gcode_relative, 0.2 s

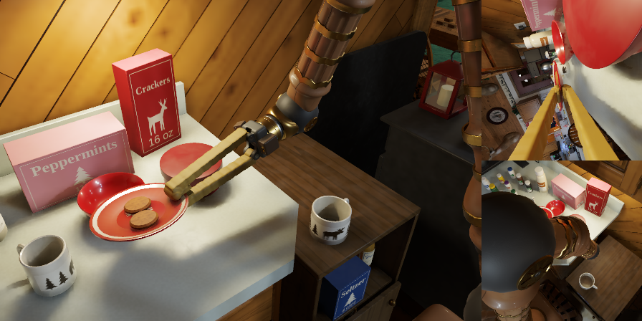R 525 317 1015, -7 98 -20, -14 -21 -97, 2. Camera -36 563 1536, 66 -46 -59, -58 -81 -1

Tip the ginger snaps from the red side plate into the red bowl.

G91 G1 X12.4 Y0.8 Z3.0 A-0.4 B5.0 C1.0 S0.0
